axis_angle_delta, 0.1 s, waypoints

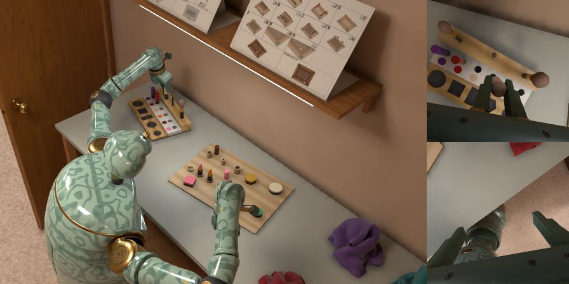R 417 -232 199, 0 0 -100, 0 -100 0, 110. L 459 654 179, 31 14 -94, 42 -91 0, 20. Base. Camera 25 -1054 1413, 28 70 -66, 94 -33 5

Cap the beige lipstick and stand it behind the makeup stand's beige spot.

right position: 0.0 0.0 0.0; rotation: -0.85 -0.46 -0.27 0.1
left position: -0.8 3.7 -3.8; rotation: 0.67 -0.63 0.39 0.4; gripper: 0.0
base: 0.0 0.0 0.0
